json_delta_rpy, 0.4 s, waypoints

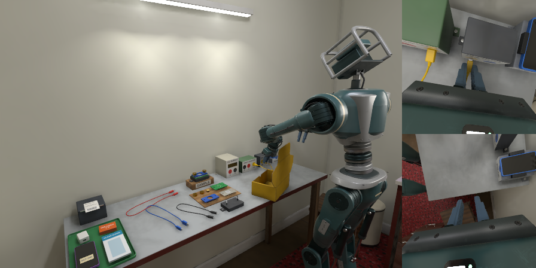R 473 -261 181, -3 41 -91, 100 8 0, 27. L 566 5 53, 44 1 -90, 2 -100 0, 12. Base. Camera -511 1169 629, 84 -49 -23, -52 -86 -4

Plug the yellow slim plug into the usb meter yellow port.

{"right": {"position": {"x": 0.2, "y": 0.0, "z": -0.2}}, "left": {"position": {"x": 11.5, "y": -0.3, "z": -0.1}, "rotation": {"roll": 0.0, "pitch": -0.5, "yaw": -0.4}, "grip": 0.00}, "base": {"forward": 0.1, "left": 0.0, "turn_left": 0.0}}
